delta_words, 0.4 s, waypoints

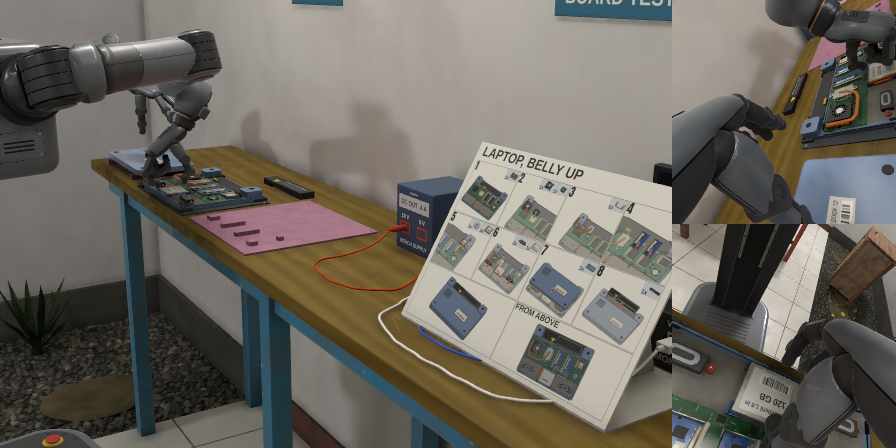R -393 460 1967, 17 99 -2, -92 15 -36, 32, tips 16 13 113, 27 80 111, 6 44 65, -13 42 59. L -469 366 2240, 24 96 -11, -87 26 42, 96, tips 17 13 122, 29 -106 123, 6 -107 125, -18 -107 121. Base. Camera 490, 0 27 96, 100 0 0

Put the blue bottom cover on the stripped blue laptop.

R up 3 tipaway 0 open 1t501500497i500501500m500499509r500498507 L right 0 B500500500
